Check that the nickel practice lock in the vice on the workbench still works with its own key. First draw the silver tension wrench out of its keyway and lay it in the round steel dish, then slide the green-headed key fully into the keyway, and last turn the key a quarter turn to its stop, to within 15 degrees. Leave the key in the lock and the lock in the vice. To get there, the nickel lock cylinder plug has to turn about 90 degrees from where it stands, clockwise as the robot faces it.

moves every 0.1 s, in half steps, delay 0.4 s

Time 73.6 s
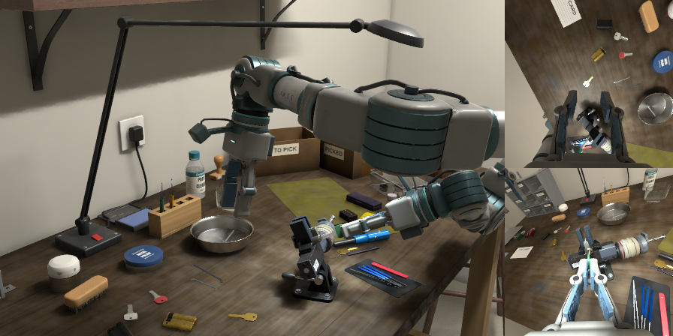C519 R544616495415545527541526587002e628626541 L490593472481597489450500587041e545544413

hold
hold
R505496503
R503498504
hold
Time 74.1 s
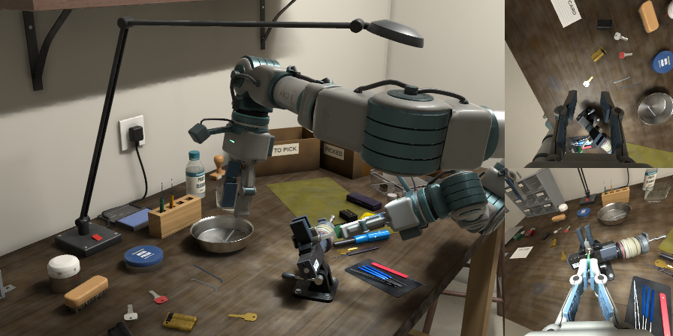C519 R544616494415545527542526587002e628626541 L490593473481597489450500587041e545544413

hold
hold
hold
hold
R502498502
R500498502
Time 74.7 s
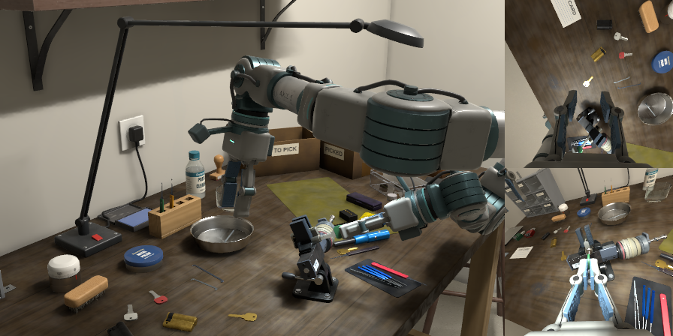C519 R544616495415545527541526587002e628626541 L490593472481597489450500587041e545544413

R498500502
R498500502
R498500502
R500500502
hold
R502498502
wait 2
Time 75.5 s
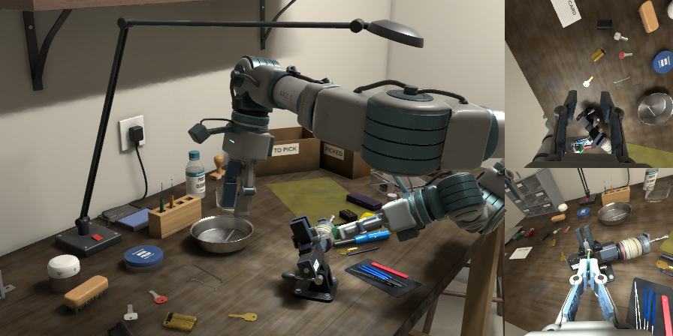C519 R543617495415545527541526587002e628626541 L490593472481597489450500587041e545544413

R500498502
R498500502
R495502503
R495502503
R496500503e491494504
R498498502
R498498502
hold
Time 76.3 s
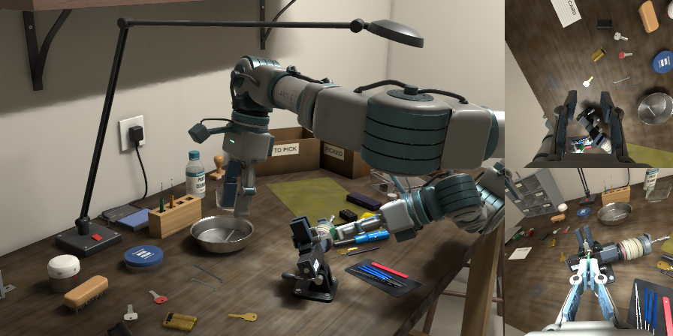C519 R541618495415544528542526587002e628626541 L490593472481597489450500587041e545544413

hold
hold
R500498502
R498500502
R495500503
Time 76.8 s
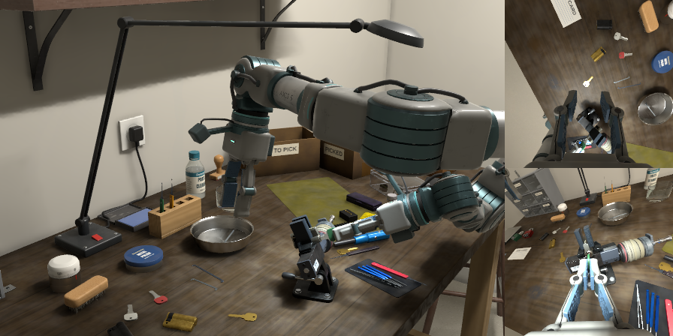C519 R540618496415545527542526587002e627625542 L490593472481597489450500587041e545544413

R493502506
R493502506
R496500503
hold
R500498502
hold
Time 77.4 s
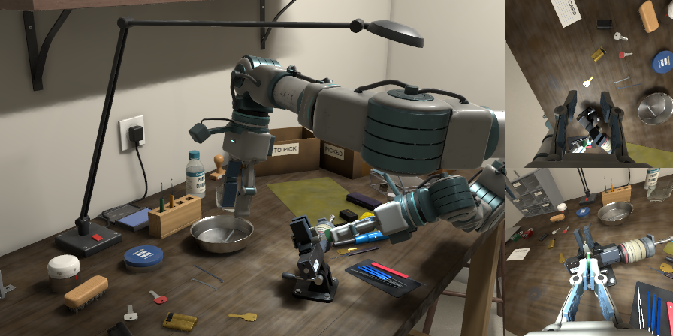C519 R539619496415545527541526587002e627625543 L490593472481597489450500587041e545544413

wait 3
R500498502498500500500
R500498502492504502500
R500500500485508505500
R500500500485508505500
R500498502488504502500
R500498502
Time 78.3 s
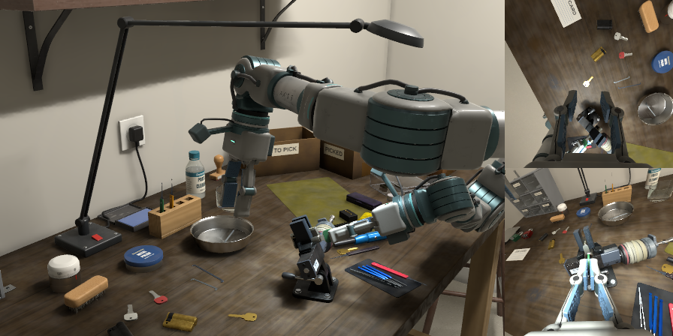C519 R539619496415545527542527587002e627625542 L490593472481597489450500587041e545544413

hold
hold
R500498500491506504500
R500498500479510506500
R500498500469514510500
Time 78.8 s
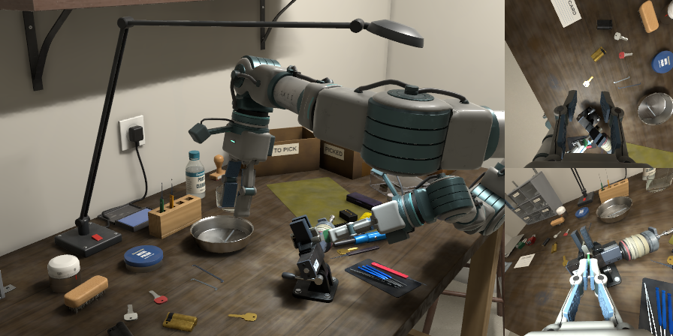C519 R539619496415545527545536582002e629626541 L490593472481597489450500587041e545544413

R500496500460518514500e514508481
R500496500456522515500
R500496500456522515500
R500494500456522515500 L502496502
R500494500456520515500e518504476
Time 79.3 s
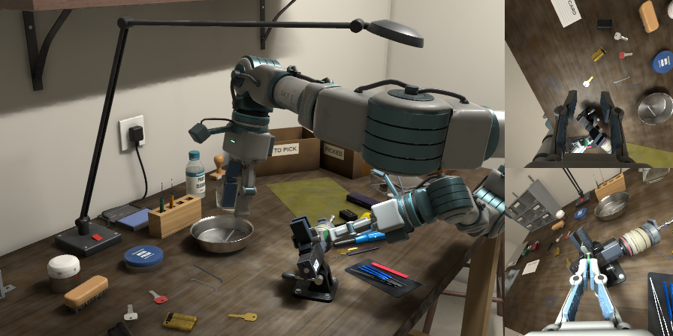C519 R538619496414544527549552570002e632628537 L490593472481597489450500587041e545544413

R500494500456520515500
R498494500456520515500
R498494500456522515500
R498492500457522517500e515502474
R498492500457522517500e514500477
